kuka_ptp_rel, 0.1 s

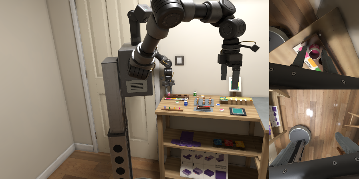R joints -20 137 25 104 -74 41 129, 440 -456 1334, 0 0 -100, 0 -100 0, 110. L joints 72 86 -113 92 -49 -2 -146, 295 640 901, 0 0 -100, 88 48 0, 39. Torso joints 883. Base. Camera 117 -1307 1611, -7 94 -32, 100 5 -8

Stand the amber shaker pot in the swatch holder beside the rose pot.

R: PTP_REL {A1 -0.04, A2 0.02, A3 -0.01, A4 -0.06, A5 0.01, A6 0.01, A7 -0.04}
L: PTP_REL {A1 0.84, A2 0.11, A3 0.96, A4 1.09, A5 -1.84, A6 -0.51, A7 0.83}
